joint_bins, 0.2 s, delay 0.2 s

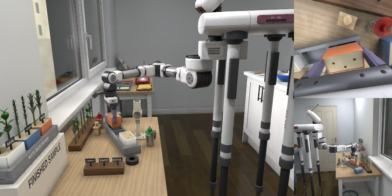R joints 57 90 -90 111 89 -90 -159, 709 -13 103, 1 0 -100, 54 -84 0, 100. Torso joints 669. Base. Camera 320 1207 539, 15 -96 -25, -99 -15 -3

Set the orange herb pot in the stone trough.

128 127 126 129 126 129 128 208 128 128 128 128
